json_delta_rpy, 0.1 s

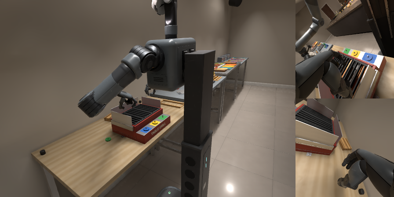R 506 -432 168, 0 0 -100, 58 81 0, 39, tips 16 19 124, 26 74 125, 6 75 125, -13 40 67. L 368 47 222, 9 -6 -99, 45 89 -1, 31, tips 17 -14 109, 27 -79 110, 6 -44 74, -13 -40 67. Base. Camera -381 810 656, 57 -75 -33, -81 -58 -6

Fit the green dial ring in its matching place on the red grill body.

{"left": {"position": {"x": 14.9, "y": 17.1, "z": -2.4}, "rotation": {"roll": -0.1, "pitch": 0.0, "yaw": -0.7}}}
